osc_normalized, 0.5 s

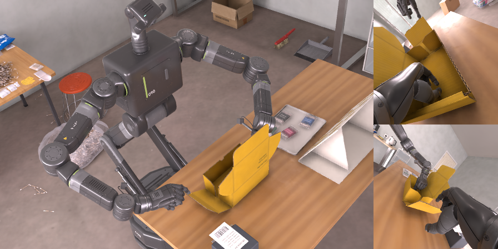R 475 -280 126, 19 54 -82, 28 77 57, 46, tips 15 5 125, 15 88 125, 6 44 74, -10 40 66, -22 39 60. L 503 51 16, 0 -2 -100, -9 100 -2, 0, tips 16 -35 123, 16 -58 124, 6 -44 74, -10 -40 66, -21 -39 60. Base. Camera 1311 -855 1381, -59 46 -66, 69 71 -11

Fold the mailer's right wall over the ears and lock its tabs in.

[0.006, 0.078, -0.441, -0.216, 0.064, 0.028, 0.04, 0.000, 0.000, 0.000, 0.000, 0.000, 0.000, 0.000, 0.000, 0.000, 0.000, 0.000, 0.000, 0.000, 0.000, 0.000, 0.000, 0.002, 0.000, 0.000, 0.000, 0.000, 0.57, -0.006, 0.029, 0.003, -0.010, -0.023, 0.003, 0.000, 0.000, 0.000, 0.000, 0.000, 0.000, 0.000, 0.000, 0.000, 0.000, 0.000, 0.000]
